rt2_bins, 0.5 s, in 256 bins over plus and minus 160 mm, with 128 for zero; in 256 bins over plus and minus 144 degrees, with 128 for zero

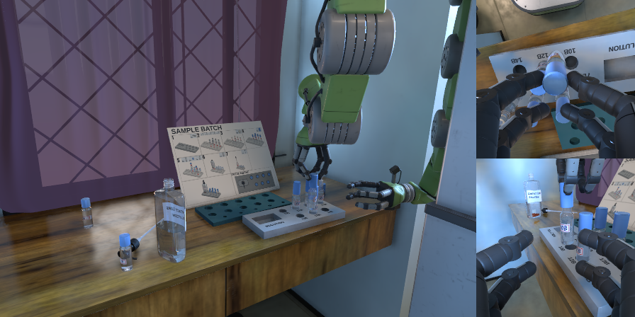R 296 -124 851, 34 94 0, 94 -34 0, 43, tips 19 -29 146, 18 30 146, -18 29 147, -18 -29 147. L 377 -11 913, -2 -2 -100, 20 98 -2, 20, tips 19 17 147, 18 -18 147, -18 -13 145, -18 13 145. Base. Camera -347 646 1206, 85 -47 -25, -48 -88 1

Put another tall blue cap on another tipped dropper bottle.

0 128 128 128 128 128 128 170 128 128 128 128 128 128 128 128 128 128 128 128 87 64 140 128 128 155 247 128 129 128 128 127 129 128 126 129 128 130 129 128 128 128
